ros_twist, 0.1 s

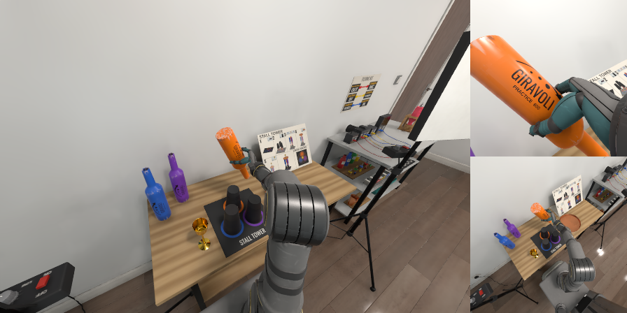R 533 -155 316, 79 59 -20, 62 -73 30, 64, tips 12 1 105, 17 80 107, 4 77 105. Base. Camera 18 117 706, 73 -39 -56, -47 -88 0

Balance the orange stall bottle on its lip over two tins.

twist: {linear: {x: -0.032, y: 0.033, z: 0.007}, angular: {x: 0.72, y: -0.04, z: 0.01}}
gripper: {position: 0.049}
thumb: {thumb_x: 0.000, thumb_y: 0.000, thumb_z: 0.000}
index: {index_x: 0.000, index_y: 0.000, index_z: 0.000}
middle: {middle_x: 0.000, middle_y: 0.000, middle_z: 0.000}
cmd_vel: {linear: {x: 0.000, y: 0.000}, angular: {z: 0.00}}
